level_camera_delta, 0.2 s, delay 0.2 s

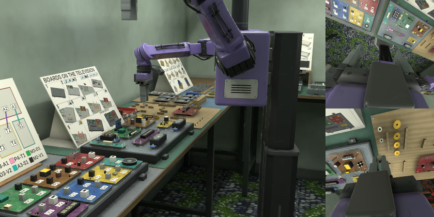R -83 355 1871, 0 100 0, 33 0 94, 13. L -106 -13 1342, 0 100 0, 13 0 99, 94. Base. Camera 1275, 0 21 98, 100 -1 0

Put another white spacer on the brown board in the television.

R453484375500500499487 L499500500 B500500500
